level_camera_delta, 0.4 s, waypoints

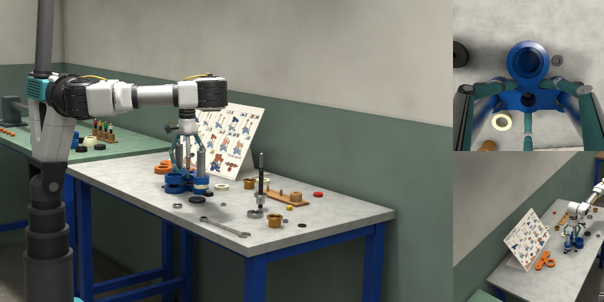R -133 586 2387, 0 100 0, -12 0 99, 55, tips 0 -28 199, 25 13 199, -39 22 199. Base. Camera 644, 0 21 98, 100 -1 0

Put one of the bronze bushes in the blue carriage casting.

R533446452500500500541t500477500i520513500m488508500 B500500500
